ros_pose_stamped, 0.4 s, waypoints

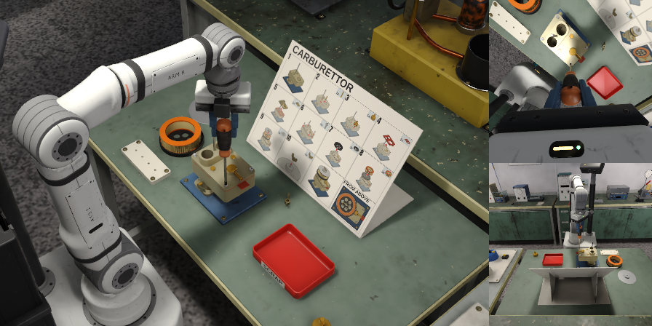R 385 41 277, -1 0 -100, 77 -63 -1, 31. Base. Camera -184 -829 1292, 40 55 -73, 81 -58 0
pose: {position: {x: 0.3850, y: 0.0408, z: 0.2774}, orientation: {x: -0.903, y: -0.429, z: 0.005, w: 0.001}}
gripper: {position: 0.0309}
base: {forward: 0.0000, left: 0.0000, turn_left: 0.000}

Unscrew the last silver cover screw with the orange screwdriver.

pose: {position: {x: 0.3814, y: 0.0413, z: 0.2753}, orientation: {x: -0.579, y: -0.815, z: 0.005, w: 0.003}}
gripper: {position: 0.0000}
base: {forward: 0.0001, left: 0.0000, turn_left: 0.000}
